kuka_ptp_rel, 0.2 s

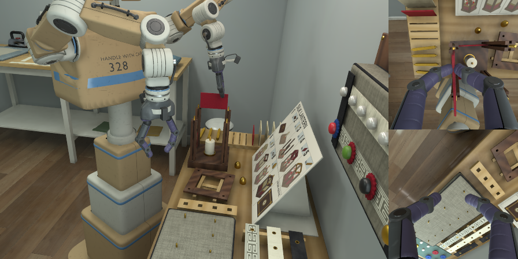R joints 120 13 -131 72 -67 38 73, 480 -237 252, -1 0 -100, 29 96 0, 36, tips 0 -26 146, 0 26 146. L joints 132 23 -118 123 -70 17 -53, 360 225 268, 17 13 -98, 53 -85 -1, 0, tips 0 8 145, 0 -7 146. Torso joints 598. Base. Camera 1013 -745 668, -57 70 -43, 77 64 3

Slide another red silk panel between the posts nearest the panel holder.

R: PTP_REL {A1 0.03, A2 0.03, A3 0.03, A4 0.08, A5 -0.01, A6 -0.04, A7 0.04}
R: GRIP(35.8)
L: PTP_REL {A1 -0.52, A2 0.02, A3 -0.14, A4 0.32, A5 0.14, A6 -0.71, A7 0.31}
